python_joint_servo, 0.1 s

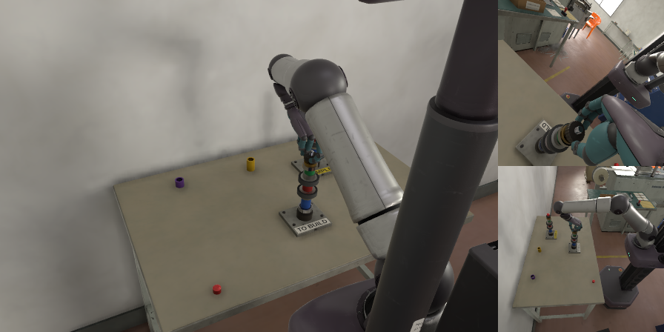R joints -8 54 -26 56 4 106 150, 563 -90 992, 0 0 -100, -97 -26 0, 26, tips 12 26 124, 23 69 125, 5 65 124, -10 43 56, -22 42 51. Torso joints 679. Camera -258 401 1605, 77 -30 -57, -35 -94 1
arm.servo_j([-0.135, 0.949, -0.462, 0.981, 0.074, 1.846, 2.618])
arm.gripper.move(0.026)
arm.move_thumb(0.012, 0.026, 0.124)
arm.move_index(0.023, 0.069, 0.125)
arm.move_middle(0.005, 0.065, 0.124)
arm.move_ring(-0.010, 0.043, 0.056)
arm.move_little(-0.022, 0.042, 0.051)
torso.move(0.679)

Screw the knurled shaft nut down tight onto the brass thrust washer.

arm.servo_j([-0.105, 0.973, -0.465, 0.939, 0.131, 1.893, 2.695])
arm.gripper.move(0.009)
arm.move_thumb(0.029, 0.065, 0.106)
arm.move_index(0.020, 0.049, 0.119)
arm.move_middle(0.005, 0.052, 0.118)
arm.move_ring(-0.010, 0.044, 0.056)
arm.move_little(-0.021, 0.042, 0.051)
